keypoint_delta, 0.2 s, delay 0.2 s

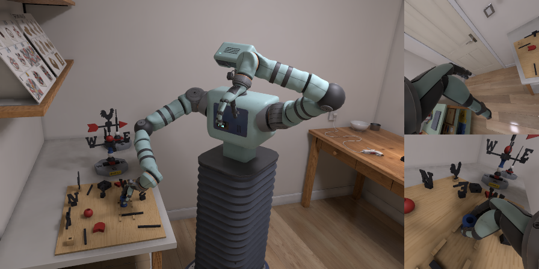R -323 772 1216, -47 85 -24, -45 0 89, 15, tips 13 22 104, 18 49 105, 3 51 105. L 95 305 997, 0 100 0, 62 0 78, 81, tips 13 10 103, 18 -89 104, 3 -90 105. Base. Camera 807, 1 34 94, 100 -4 0

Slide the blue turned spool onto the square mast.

R495444504494500512507500486t501514496i499490497m500496498 L500500500500500500500500500 B500500500
